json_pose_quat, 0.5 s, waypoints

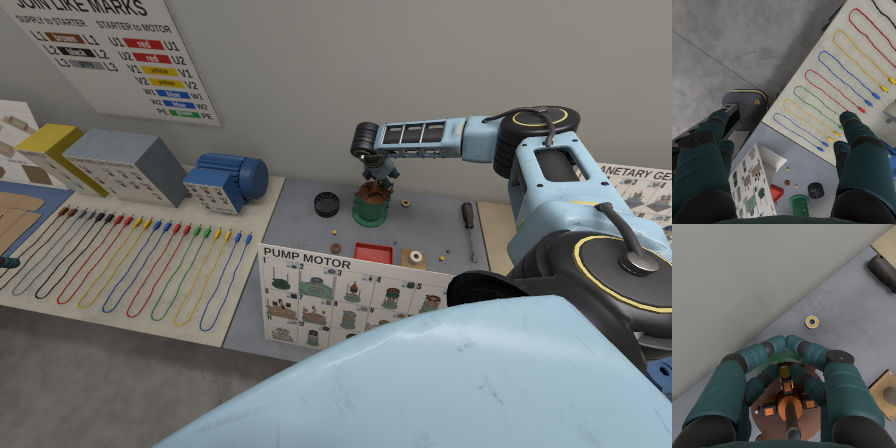R 523 -401 140, 12 -49 -87, -96 -27 2, 0, tips 18 -5 130, 19 8 130, -19 13 131, -19 -12 131. L 399 383 354, 0 0 -100, 100 0 0, 112, tips 19 66 131, 19 -66 131, -19 -66 131, -19 66 131. Base. Head -26 57. Camera 117 -30 686, 48 -24 -84, -43 -90 0
{"right": {"position": [0.523, -0.401, 0.140], "rotation": [0.163, 0.771, -0.582, 0.201], "gripper": 0.000, "thumb": [0.018, -0.005, 0.130], "index": [0.019, 0.008, 0.130], "middle": [-0.019, 0.013, 0.131], "ring": [-0.019, -0.012, 0.131]}, "left": {"position": [0.399, 0.383, 0.354], "rotation": [0.001, -0.707, -0.707, 0.001], "gripper": 0.112, "thumb": [0.019, 0.066, 0.131], "index": [0.019, -0.066, 0.131], "middle": [-0.019, -0.066, 0.131], "ring": [-0.019, 0.066, 0.131]}, "base": [0.000, 0.000, 0.000], "head": [-0.450, 1.000]}

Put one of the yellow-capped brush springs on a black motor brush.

{"right": {"gripper": 0.013, "thumb": [0.018, -0.016, 0.131], "index": [0.019, 0.016, 0.131], "middle": [-0.019, 0.016, 0.131], "ring": [-0.019, -0.016, 0.131]}, "left": {"position": [0.399, 0.384, 0.353], "rotation": [0.000, -0.709, -0.706, 0.000]}, "base": [0.000, 0.000, 0.001], "head": [-0.447, 1.000]}
